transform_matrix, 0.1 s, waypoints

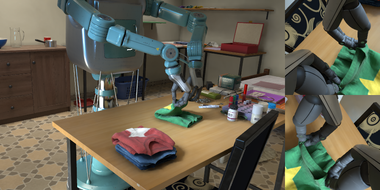R 521 5 94, -36 -5 -93, 81 47 -34, 0, tips 14 45 122, 20 54 125, 5 55 125. L 506 106 95, -36 -6 -93, -91 24 34, 0, tips 11 -45 122, 20 -56 125, 4 -57 125. Base. Camera 1246 -840 440, -71 64 -28, 66 75 4
right matrix: -0.458 0.814 -0.357 0.521 0.879 0.474 -0.048 0.005 0.130 -0.336 -0.933 0.094; gripper: 0.000; thumb: 0.014 0.045 0.122; index: 0.020 0.054 0.125; middle: 0.005 0.055 0.125
left matrix: -0.200 -0.912 -0.358 0.506 -0.970 0.236 -0.058 0.106 0.138 0.336 -0.932 0.095; gripper: 0.000; thumb: 0.011 -0.045 0.122; index: 0.020 -0.056 0.125; middle: 0.004 -0.057 0.125
base: 0.000 0.000 0.000

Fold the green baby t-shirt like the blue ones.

right matrix: -0.453 0.815 -0.362 0.538 0.882 0.469 -0.048 0.008 0.130 -0.341 -0.931 0.076; thumb: 0.019 0.067 0.110; index: 0.020 0.035 0.116; middle: 0.005 0.045 0.120
left matrix: -0.199 -0.909 -0.366 0.524 -0.970 0.235 -0.056 0.110 0.137 0.344 -0.929 0.075; thumb: 0.018 -0.069 0.110; index: 0.020 -0.035 0.115; middle: 0.005 -0.048 0.120
